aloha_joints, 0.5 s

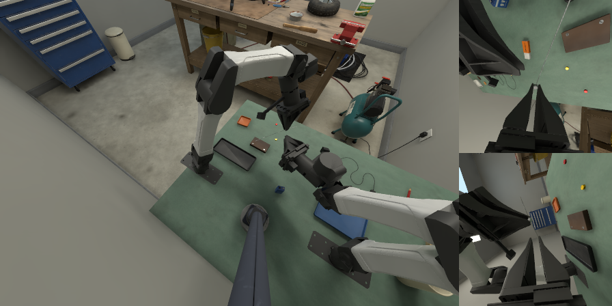R joints 56 -2 156 -56 79 -88, 303 42 140, 38 91 -13, -11 -10 -99, 13. L joints 27 17 83 67 63 -3, 344 69 148, -2 -50 -87, 55 72 -43, 9. Camera -105 37 628, 41 28 -87, 56 -83 0
[0.476, 0.289, 1.440, 1.170, 1.102, -0.052, 0.12, 0.975, -0.039, 2.721, -0.974, 1.372, -1.534, 0.17]

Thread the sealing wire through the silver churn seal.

[0.487, 0.186, 1.576, 1.181, 1.140, -0.284, 0.06, 0.990, -0.695, 2.925, -0.562, 1.384, -1.534, 0.17]
